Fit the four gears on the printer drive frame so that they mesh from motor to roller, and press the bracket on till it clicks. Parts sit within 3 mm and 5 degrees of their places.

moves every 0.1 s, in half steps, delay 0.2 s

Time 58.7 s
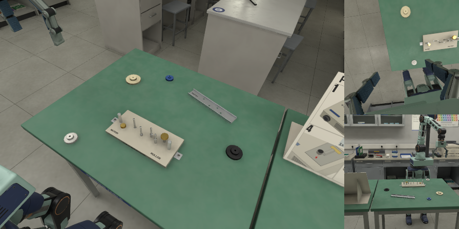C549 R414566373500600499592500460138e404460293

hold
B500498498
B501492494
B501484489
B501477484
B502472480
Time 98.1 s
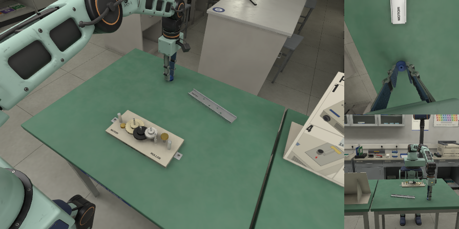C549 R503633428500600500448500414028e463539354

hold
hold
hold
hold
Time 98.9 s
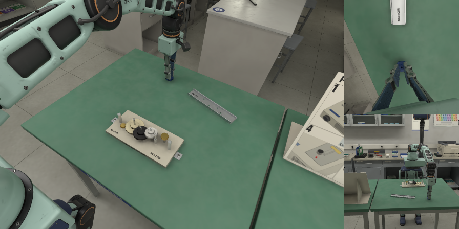C549 R504630428500600501448500414014e462537354

R489464421
R487476400
R486482390
R486484390
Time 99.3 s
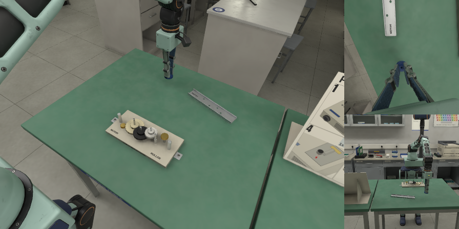C549 R502621415500600501448501414014e458516350

R488484392
R488484392
R488484390
R488484392
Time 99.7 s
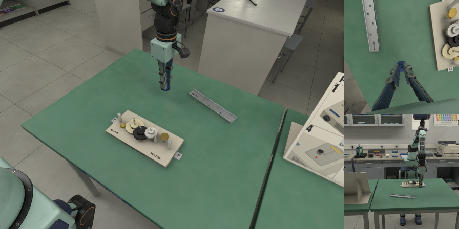C549 R499618394500600501449501414014e454496339

R488484392
R488486390
R488486392
R488488394
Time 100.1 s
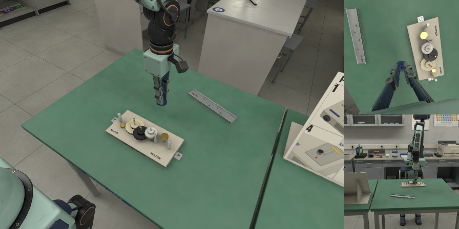C549 R496614368500600501449501414014e452482326

R487494398
R488500409
R494510437
R497520464
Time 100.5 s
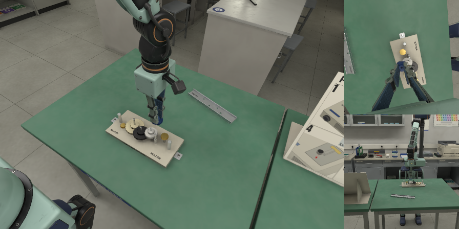C549 R493612345500600501448501414014e450473313

R497520486
R498512498
R500506500
hold
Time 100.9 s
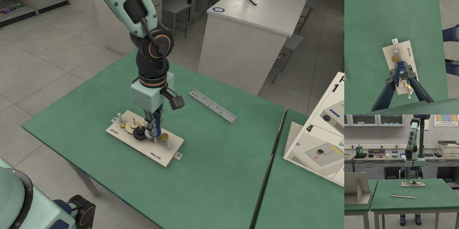C549 R493615338500600500448500414014e452472310

hold
hold
R500504500
R502508502
R502508502
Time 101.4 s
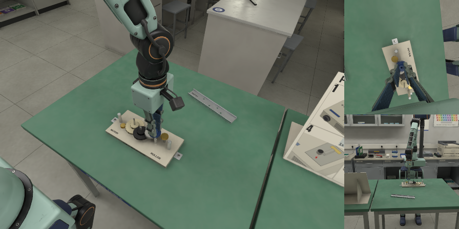C549 R493615338500600500448500414014e452472311

R502508500
R500510500
R500510500
R500506500
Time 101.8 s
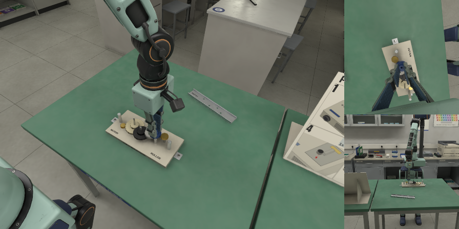C549 R493617338500600500448500414014e453473312

R500502500
hold
hold
R500510500
R500522500
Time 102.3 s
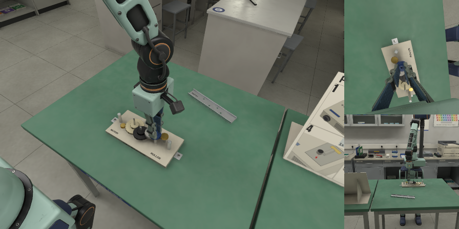C549 R493619338500600500448500414014e454474313

R500524500
R500516500500500500513
R500508500
hold
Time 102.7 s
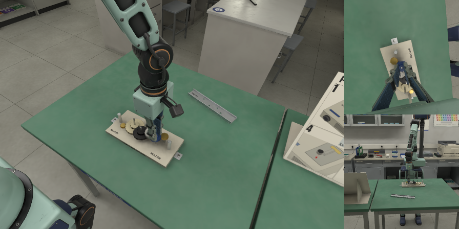C549 R493622338500600500448500414014e456476315

hold
hold
hold
R500482500
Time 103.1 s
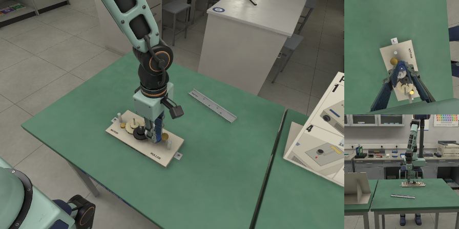C549 R493623338500600500448500414026e456476315

R500458500
R508442505
R517444516500502500532
R537466534500504500500
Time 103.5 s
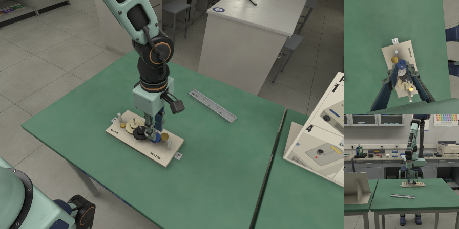C549 R493617338500600500448500414028e454474313

R556492549500506500500
R569510561500508500500
R576516567500510500500
R578518570500512500500
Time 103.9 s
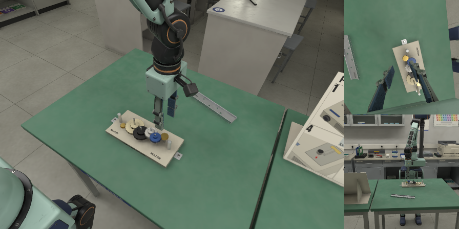C549 R500611345500600500446500416052e453474313

R578518572500512498500
R578518570502512498500
R578518572502510498500
R580518572502510498500
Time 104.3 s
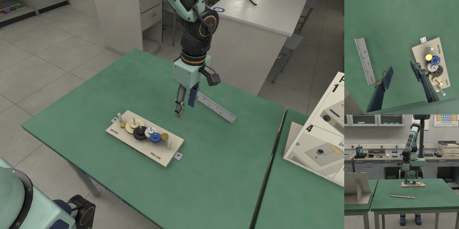C549 R519615362499600499438499421060e462486325

R578518570502512498500
R574516567502510498500
R568516563502510498500
R554512549
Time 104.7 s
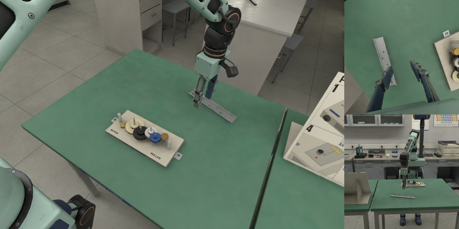C549 R536619377499600499432499427060e472502334

R537508532502504498500
R521504516
R508504505
hold
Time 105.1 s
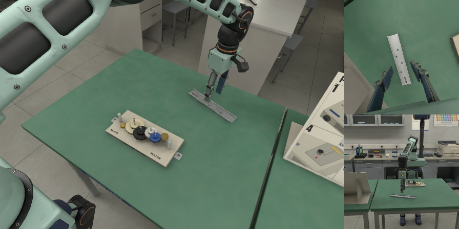C549 R546621386499600499429499429060e481518338

hold
hold
hold
R498518502
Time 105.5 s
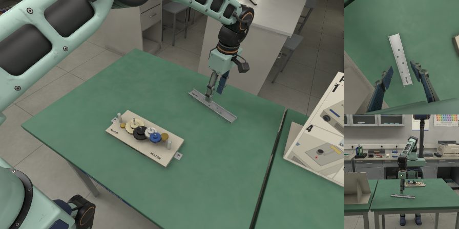C549 R547621387500600500429500430060e481519338

R498538502
R498548502
R498546502
R498540500
